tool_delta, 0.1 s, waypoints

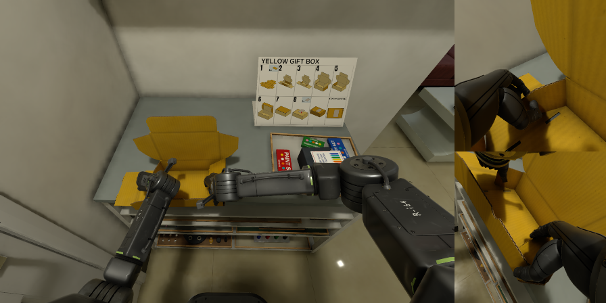R -49 635 323, -1 100 -8, -41 7 91, 68, tips 15 8 104, 19 87 105, 10 91 107, -5 104 95, -26 94 81. L -274 662 403, -1 88 47, 98 9 -16, 0, tips 19 -30 90, 16 -42 91, 6 -38 53, -9 -36 47, -18 -35 42. Base. Camera 1455, 0 78 63, 100 0 0

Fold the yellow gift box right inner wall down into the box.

R498501496496501502498t500500500i499500500m498495501r500500500l499501498 L498500505500499499501t501483491i503514489m500501501r500501501l501501501 B500500500
